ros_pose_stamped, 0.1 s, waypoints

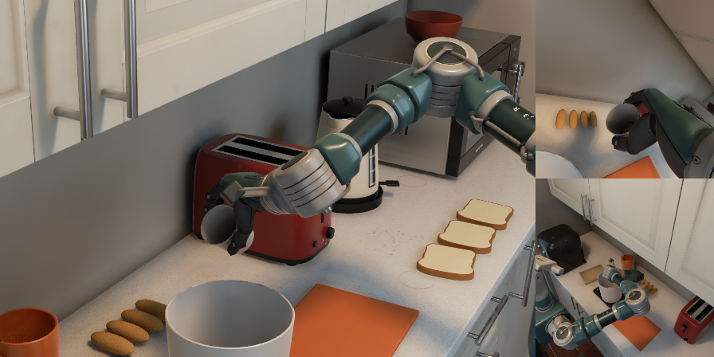R 603 -42 224, 38 -8 -92, 79 -50 37, 52, tips 15 13 124, 24 80 125, 6 81 126, -10 43 56, -22 41 51. Camera -28 1001 830, 43 -81 -39, -87 -49 4
pose: {position: {x: 0.6029, y: -0.0418, z: 0.2243}, orientation: {x: 0.852, y: 0.484, z: 0.149, w: 0.133}}
gripper: {position: 0.0521}
thumb: {thumb_x: 0.0148, thumb_y: 0.0132, thumb_z: 0.1241}
index: {index_x: 0.0238, index_y: 0.0798, index_z: 0.1252}
middle: {middle_x: 0.0064, middle_y: 0.0807, middle_z: 0.1256}
ring: {ring_x: -0.0100, ring_y: 0.0430, ring_z: 0.0557}
little: {little_x: -0.0218, little_y: 0.0414, little_z: 0.0510}

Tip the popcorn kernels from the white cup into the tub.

pose: {position: {x: 0.6405, y: -0.0847, z: 0.2035}, orientation: {x: 0.895, y: 0.377, z: 0.232, w: 0.061}}
gripper: {position: 0.0377}
thumb: {thumb_x: 0.0148, thumb_y: 0.0254, thumb_z: 0.1225}
index: {index_x: 0.0234, index_y: 0.0741, index_z: 0.1247}
middle: {middle_x: 0.0062, middle_y: 0.0746, middle_z: 0.1246}
ring: {ring_x: -0.0102, ring_y: 0.0433, ring_z: 0.0555}
little: {little_x: -0.0214, little_y: 0.0414, little_z: 0.0510}
